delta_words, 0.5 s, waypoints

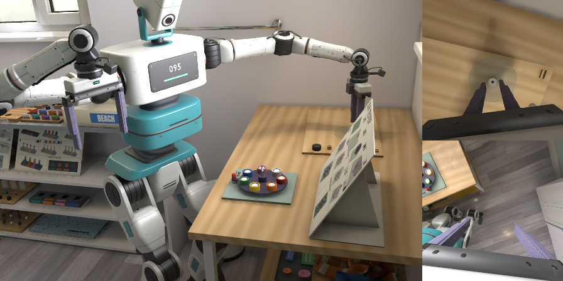R -324 444 1108, 0 100 0, -72 0 -69, 128. L 533 684 1687, 0 100 0, 12 0 -99, 38. Base. Camera 748, -3 40 92, 100 7 0

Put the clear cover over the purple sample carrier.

R right 0 L left 1 down 34 tipaway 0 B500500500
